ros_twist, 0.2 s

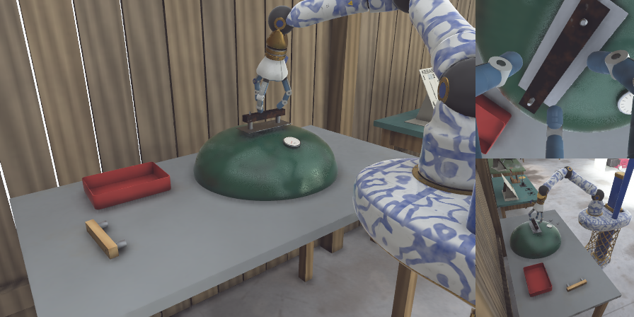R 646 4 220, 30 -2 -95, -95 1 -30, 67, tips 0 -42 147, 36 21 147, -36 21 147. Base. Camera -258 720 481, 78 -52 -36, -56 -82 -3

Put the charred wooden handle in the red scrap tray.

twist: {linear: {x: 0.003, y: 0.005, z: -0.069}, angular: {x: 0.05, y: -0.10, z: 0.00}}
gripper: {position: 0.058}
thumb: {thumb_x: 0.000, thumb_y: 0.012, thumb_z: 0.000}
index: {index_x: -0.010, index_y: -0.007, index_z: 0.000}
middle: {middle_x: 0.005, middle_y: -0.005, middle_z: 0.000}
cmd_vel: {linear: {x: 0.000, y: 0.000}, angular: {z: 0.00}}
